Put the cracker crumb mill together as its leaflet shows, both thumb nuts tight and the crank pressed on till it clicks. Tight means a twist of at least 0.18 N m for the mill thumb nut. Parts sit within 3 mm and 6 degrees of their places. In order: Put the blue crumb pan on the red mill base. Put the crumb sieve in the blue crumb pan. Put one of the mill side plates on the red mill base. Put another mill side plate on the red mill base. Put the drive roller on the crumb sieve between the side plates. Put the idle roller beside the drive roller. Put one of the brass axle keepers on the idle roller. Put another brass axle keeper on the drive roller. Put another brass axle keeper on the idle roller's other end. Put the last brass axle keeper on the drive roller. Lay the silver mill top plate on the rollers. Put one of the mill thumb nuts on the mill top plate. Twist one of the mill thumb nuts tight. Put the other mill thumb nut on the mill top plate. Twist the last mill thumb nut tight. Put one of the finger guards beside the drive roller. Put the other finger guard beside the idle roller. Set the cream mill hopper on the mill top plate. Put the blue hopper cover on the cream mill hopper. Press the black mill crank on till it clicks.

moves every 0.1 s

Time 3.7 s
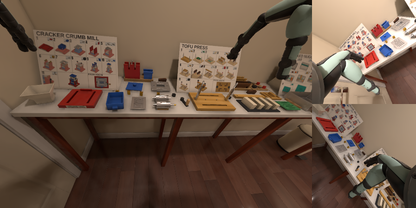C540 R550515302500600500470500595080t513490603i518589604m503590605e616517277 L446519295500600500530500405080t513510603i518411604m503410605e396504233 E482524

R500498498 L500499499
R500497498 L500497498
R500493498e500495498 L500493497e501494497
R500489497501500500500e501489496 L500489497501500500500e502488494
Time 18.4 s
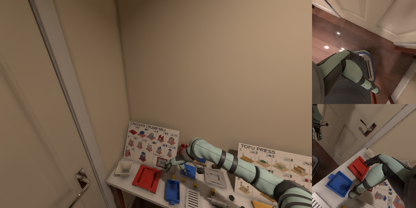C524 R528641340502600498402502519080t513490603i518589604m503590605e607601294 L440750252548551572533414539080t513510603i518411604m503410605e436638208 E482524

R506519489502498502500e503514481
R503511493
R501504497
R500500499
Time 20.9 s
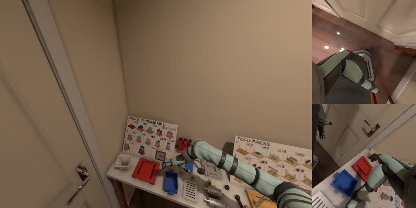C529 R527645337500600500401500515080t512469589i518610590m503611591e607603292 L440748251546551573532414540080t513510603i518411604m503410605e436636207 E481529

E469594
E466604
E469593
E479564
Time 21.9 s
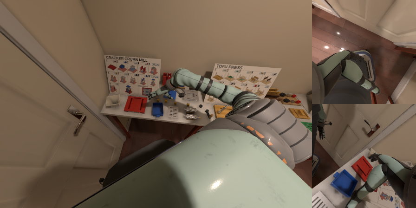C557 R509636344500600500400500499080t512469589i518610590m503611591e595593312 L437738245534551579525414544080t513510603i518411604m503410605e441626201 E471557

R498502500t500501500i500499501m500498501
R497507502t500506505i500494505m500493505
R496517503t500511508i500489509m500488509
R496526504t500511508i500489508m500488508
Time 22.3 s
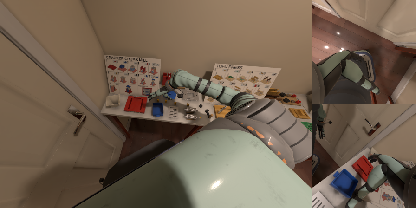C557 R508640345500600500400500499080t512474593i518605594m503605596e594596312 L437738245534551579525414544080t513510603i518411604m503410605e441626201 E471557

R495532505t500508506i500489508m500488508
R494536506501500500500i500495503m500495503
R494534505t500503502i500495503m500496503
R495529505t500504502i500496502m500497502e484515494
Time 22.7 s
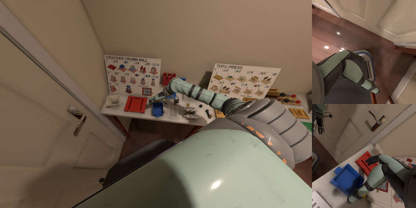C557 R506656348500600500400500498080t512482600i518595601m503595602e587603309 L437738245534551579525414544080t513510603i518411604m503410605e441626200 E471557

R496521503m500499500e488512495
R498512501t501508502i500490504m500494502e494506497
R500505499t500498499i500499500m500499500e498503498
Rt500504501i500498500m500499500
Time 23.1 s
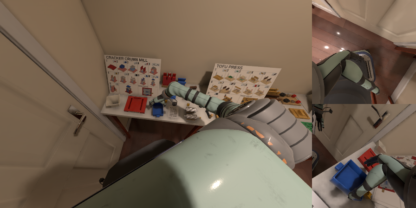C557 R505663349500600500400500498080t513488602i518588604m503590604e584606307 L437738245534551579525414544080t513510603i518411604m503410605e441626201 E471557

Rt500516504i500493502m500496501
Rt500505502i500498501m500499501
Rt500511502i500494502m500496501
R499503500500499500500t500491498i500507498m500504499
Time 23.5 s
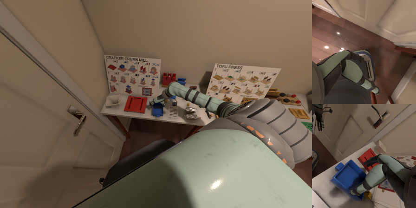C557 R505663349500600500400500499078t513496604i518585605m503589605e584606307 L437738245534551579525414544080t513510603i518411604m503410605e441626201 E471557

R499509500t500491498
R500513500
R500515499
R500514499
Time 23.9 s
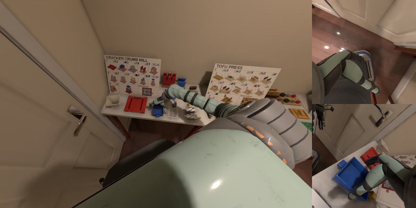C557 R505669349500600500400500498080t512488602i518591603m503592604e582608306 L437738245534551579525414544080t513510603i518411604m503410605e441626201 E471557

R500511500
R500505499
hold
hold
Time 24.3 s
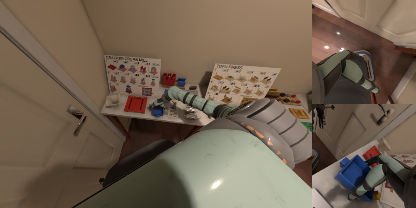C557 R505672349500600500400500498080t512487602i518591603m503592604e581609306 L437738245534551579525414544080t513510603i518411604m503410605e441626201 E471557

Rt500504501i500497501m500498501
Rt500506502i500495502m500495501
R499499500t500505502
Rm500496501
Rt500499500i500497501m500494501
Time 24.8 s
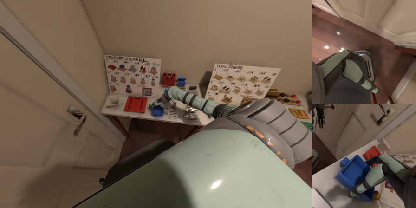C557 R505672349500600500400500498080t513491604i518587605m503588605e581609306 L437738245534551579525414544080t513510603i518411604m503410605e441626201 E471557

Rt500498499i500498500m500494500
Rm500495500
Rm500495500
Rt500507502i500497501m500499500
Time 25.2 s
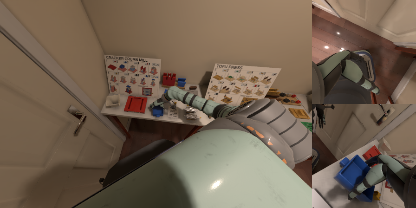C557 R505672349500600500400500498080t513488602i518585605m503582605e581609306 L437738245534551579525414544080t513510603i518411604m503410605e441626201 E471557

Rt500513504i500494502m500498500
Rt500518504i500490502m500496500
Rm500495500
Rt500514503i500490502m500494500
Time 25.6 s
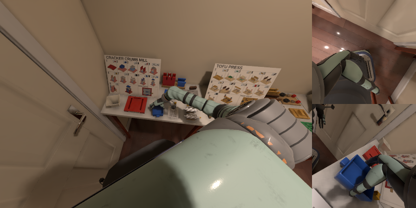C557 R505672349500600500400500498077t512493604i518583606m503583605e581609306 L437738245534551579525414544080t513510603i518411604m503410605e441626201 E471557

hold
hold
R500494500
R498488500
R489482501500501499500
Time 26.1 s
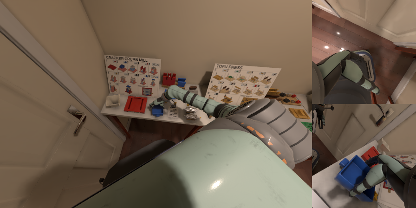C557 R504669349500600500400500498078t512492604i518583606m503582605e581609306 L437738245534551579525414544080t513510603i518411604m503410605e441626201 E471557

R479478502500502500500
R467481505500503500500
R458486508500504500500
R455489511500505500500
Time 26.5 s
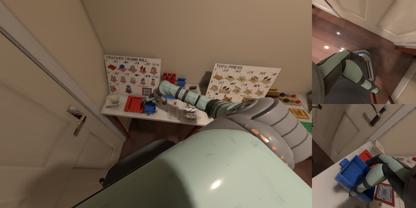C557 R489662352500600500400500503078t512492604i518583606m503582605e573608312 L437738245534551579525414544080t513510603i518411604m503410605e441626201 E471557

R454491512500504500500
R455491514500504501500
R457493515501504501500
R462497514501503500500
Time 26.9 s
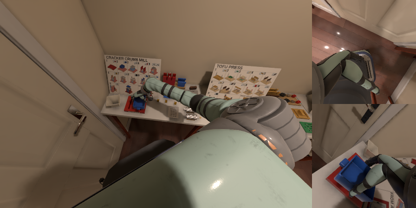C557 R471660357500600500400500509078t512492604i518583606m503582605e555607318 L437738245534551579525414545080t513510603i518411604m503410605e441626201 E471557

R469500512501502500500
R480503508
R491506503501501501500
hold
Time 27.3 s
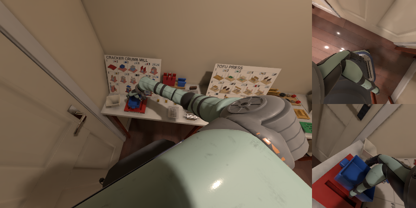C557 R462662361500600500401500511078t512492604i518583606m503582605e544605320 L437738245534551579525414545080t513510603i518411604m503410605e441626201 E471557

R501500499
hold
hold
hold
Rt501512503i499492502
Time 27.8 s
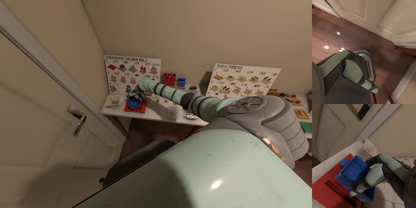C557 R461662361500600500401500511078t512492604i518583606m503582605e543606320 L437738245534551579525414544080t513510603i518411604m503410605e441626201 E471557

R501498500
hold
hold
hold
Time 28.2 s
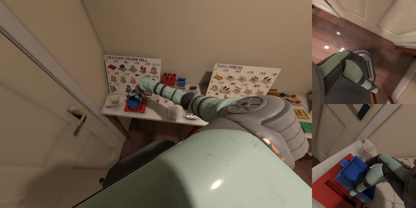C557 R462662362500600500401500511079t513492604i518584606m503582605e543605320 L437738245534551579525414544080t513510603i518411604m503410605e441626201 E471557

R501499499497500501500
R501501499495501502500
R500502499495501502500
R501504499496500501500
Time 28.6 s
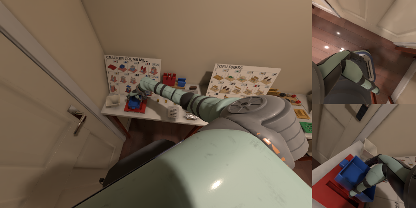C557 R462663361498600494401498512079t513492604i518584606m503582605e542605320 L437738245534551579525414544080t513510603i518411604m503410605e441626201 E471557

R501505499
R501506499499500500500
R501505499
R500503499t500509502i499493501m501496500
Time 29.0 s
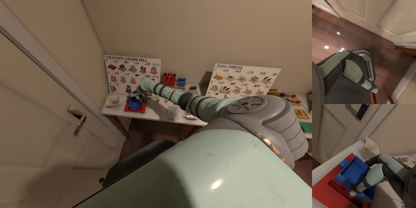C557 R462667361497600492401498512079t513492604i518584606m503582605e540605319 L437738245534551579525414544080t513510603i518411604m503410605e441626201 E471557

Rt500503501i500498501m500499500
Rt500499500i500501500m500501500
Ri500502500m500502500
Rt500498499i500502499m500502500
Rm500502500
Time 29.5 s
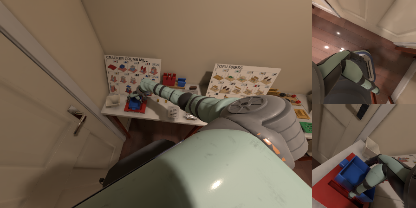C557 R462667361497600492401498512080t513490603i518586605m503584605e540605319 L437738245534551579525414544080t513510603i518411604m503410605e441626201 E471557

hold
Rt500501500i500501500m500505500
Ri500501500
hold
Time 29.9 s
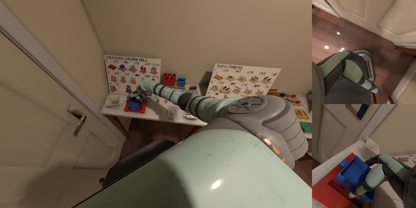C557 R462667361497600492401498512080t513490603i518588605m503588605e540605319 L437738245534551579525414544080t513510603i518411604m503410605e441626201 E471557

hold
Rt500499500
Ri500501500
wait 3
R501494500
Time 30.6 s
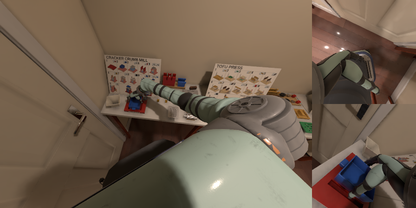C557 R462667361498600492401498512080t513489603i518589604m503589605e540605319 L437738245534551579525414544080t513510603i518411604m503410605e441626201 E471557

R502488500
R504481499t500496498i500505498m500505498
R509479498
R524485495501500500500t500496498i500504498
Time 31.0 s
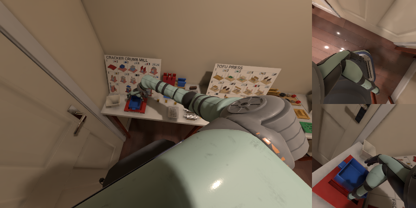C557 R465660361498600493401498512080t513486602i518593603m503593604e545605320 L437738245534551579525414544080t513510603i518411604m503410605e441626201 E471557

R538492490e540509490
R546497488501500500500
R548500488501500500500
R548503488501500500500
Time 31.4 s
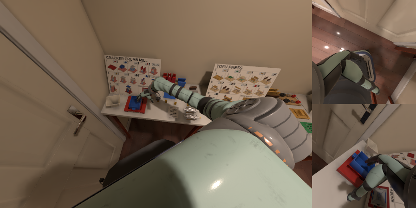C557 R485659356498600495401498512080t513485601i518594602m503594603e564608315 L437738245534551579525414544080t513510603i518411604m503410605e441626201 E471557

R549503488501500500500
R548503488
R548504488501500500500
R548504488
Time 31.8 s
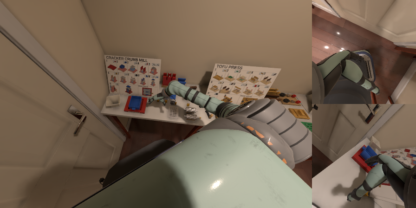C557 R506661351497600498401498512080t513485601i518594602m503594603e583607307 L437738245534551579525414544080t513510603i518411604m503410605e441626201 E471557

R548503488501500500500
R547504488501500500500e533492476
R546505488e529492476
R541506490501500499500
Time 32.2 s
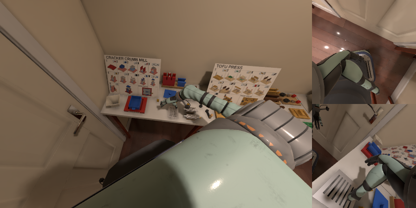C557 R525663347497600499401497512080t513485601i518594602m503594603e598603297 L437738245533551579525414544080t513510603i518411604m503410605e441626201 E471557

R534508492
R522509495
R511508497
hold
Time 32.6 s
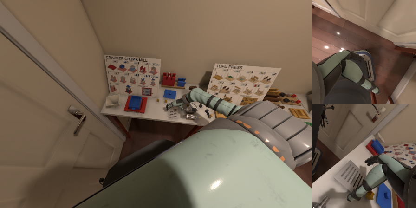C557 R536667345498600500401498512080t513485601i518594602m503594603e603601291 L437738245534551579525414544080t513510603i518411604m503410605e440626201 E471557

R499500500
hold
hold
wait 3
R498499500
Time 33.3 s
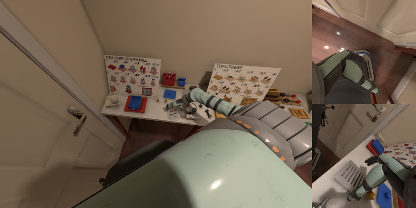C557 R536667345498600500401498512080t513485601i518594602m503594603e603601291 L437738245534551579525414544080t513510603i518411604m503410605e441626201 E471557

hold
hold
hold
R500503500501500500500
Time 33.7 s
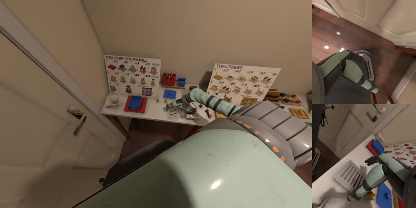C557 R535668345498600500401498512080t513485601i518594602m503594603e603602291 L437738245534551579525414544080t513510603i518411604m503410605e441626201 E471557

R500509500
R499513499
R499515499
R499515500
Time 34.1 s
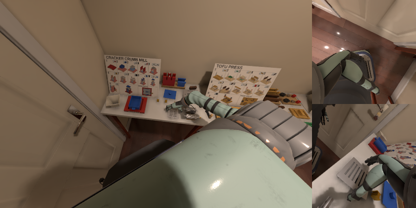C557 R535674345498600500401498512080t513485601i518594602m503594603e600604291 L437738245534551579525414544080t513510603i518411604m503410605e441626201 E471557

R499511500
R500505499
hold
hold
R499499500t500503501i500495502m500496501
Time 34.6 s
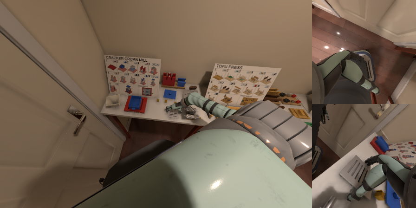C557 R535677345498600501401498512080t513485601i518594602m503594603e599606290 L437738245534551579525414544080t513510603i518411604m503410605e441626201 E471557

Rt500505503i500494503m500494502
hold
Rt500504502i500496502m500496501
Rt500505501i500496501m500496500
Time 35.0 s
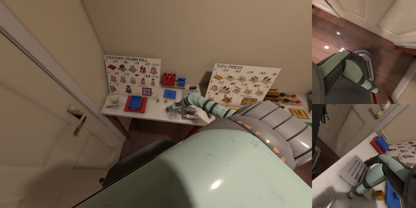C557 R535677345498600501401498512080t513490603i518588605m503588605e599606290 L437738245534551579525414544080t513510603i518411604m503410605e441626201 E471557

Rt500504501i499500500m500494500
Ri500502499m500494500
Rt500504501m500494501
Rt500503501i500501500m500499501
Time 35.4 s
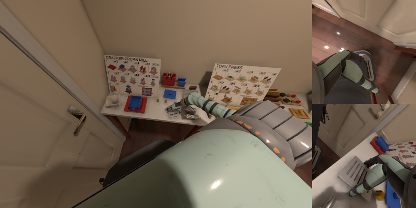C557 R535677345498600501401498512078t513493604i518585605m503583605e599606290 L437738245534551579525414544080t513510603i518411604m503410605e441626201 E471557

Rt500510502i500497501m500498500
Rt500517502i500493502m500495500
Rt500520502i500489502m500492500
hold
Rm500491500
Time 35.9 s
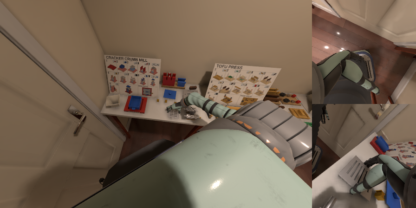C557 R535677345498600501401498512074t513497605i518584606m503584605e599606290 L437738245534551579525414544080t513510603i518411604m503410605e441626201 E471557

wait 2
R500500500
R500501500
R499502500
R499504500
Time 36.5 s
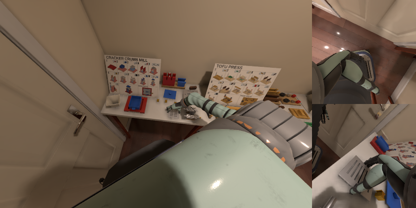C557 R535677345498600501401498512074t513496605i518584606m503583605e599606291 L437738245534551579525414544080t513510603i518411604m503410605e441626201 E471557

hold
R500502500
R500499500
R500496500
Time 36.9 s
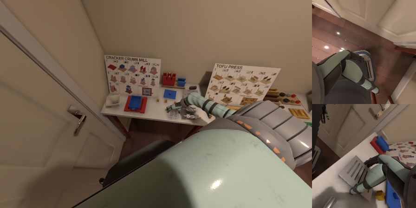C557 R535677345498600501401498512074t513496605i518584606m503583605e599606291 L437738245534551579525414544080t513510603i518411604m503410605e441626201 E471557

R500493500
R499489500
R496486500
R492484500
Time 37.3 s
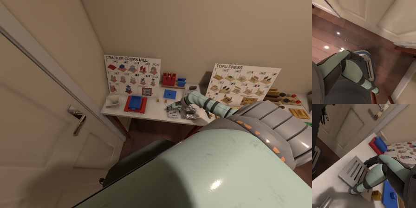C557 R535673345498600501401498512074t513496605i518583606m503583605e600604291 L437738245534551579525414544080t513510603i518411604m503410605e440626201 E471557

R480483502
R466482504500501501500
R457483506e480509515
R453485508500500500500
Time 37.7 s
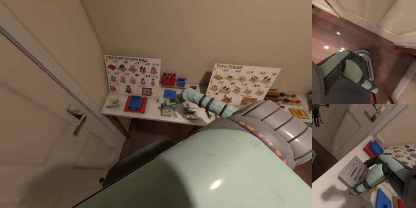C557 R522666347497600501401497513074t513496605i518583606m503583605e595606296 L437738245534551579525414544080t513510603i518411604m503410605e440626201 E471557

R451486509
R451487510
R452488510
R452488511
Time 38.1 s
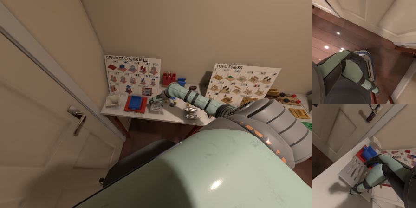C557 R500662351498600500401498513074t513496605i518583606m503583605e581609306 L437738245534551579525414544080t513510603i518411604m503410605e441626201 E471557

R452488512
R452489512
R451491512501499500500e455500515
R452492512
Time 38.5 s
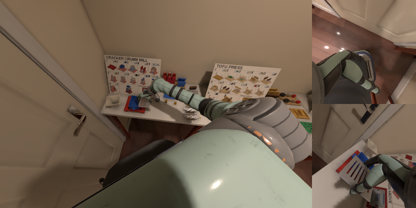C557 R479658357498600500401498512074t513496605i518583606m503583605e562609314 L437738245534551579525414545080t513510603i518411604m503410605e441626201 E471557

R457496511
R465501509
R478505505
R490507502501500501500
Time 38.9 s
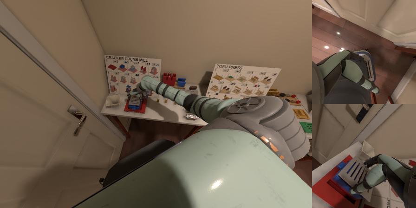C557 R463659361498600500401498512074t513496605i518583606m503583605e546607318 L437738245534551579525414545080t513510603i518411604m503410605e441626201 E471557

R498504500
hold
hold
R501499500
